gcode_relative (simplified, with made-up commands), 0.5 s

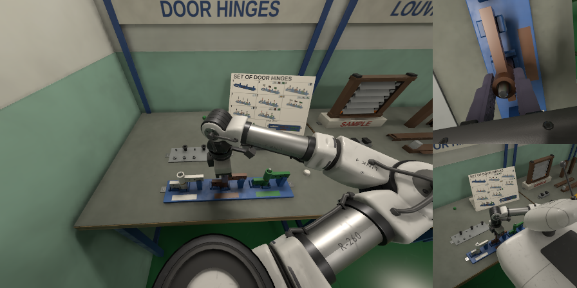R 542 -46 85, 1 -12 -99, -100 1 -1, 24. Base. Camera 252 -4 520, 72 -3 -69, -4 -100 0

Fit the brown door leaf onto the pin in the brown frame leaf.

G91 G1 X0.7 Y0.1 Z-0.2 A-0.5 B0.4 C0.2 S36.6
